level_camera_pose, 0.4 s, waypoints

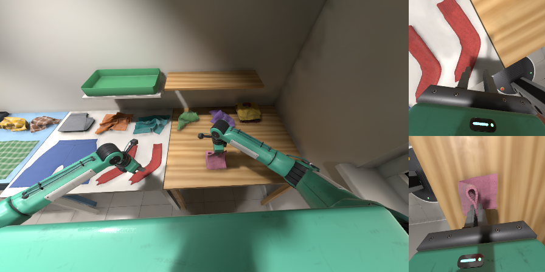R 71 683 413, -1 100 -1, -5 1 100, 5. L -337 669 315, 16 97 19, 79 -1 -61, 31. Base. Head -3 52. Camera 792, 0 79 62, 100 0 0
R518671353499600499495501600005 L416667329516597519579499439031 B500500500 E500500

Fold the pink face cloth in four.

R517677361501598482495518598003
